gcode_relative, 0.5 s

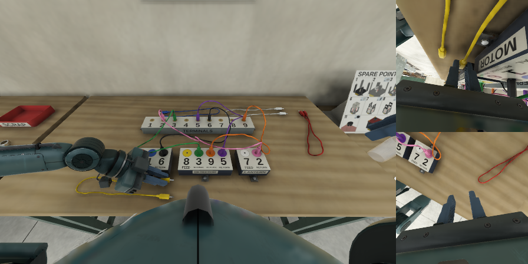R 326 -413 216, 27 23 -94, 66 -75 0, 30. L 294 110 32, 4 -69 -72, 100 4 2, 14. Base. Head 0 46. Camera 110 0 432, 70 0 -72, 0 -100 0

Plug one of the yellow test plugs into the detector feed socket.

T2 G91 G1 X1.2 Y9.0 Z37.1 A2.7 B-14.0 C-12.7 S0.5
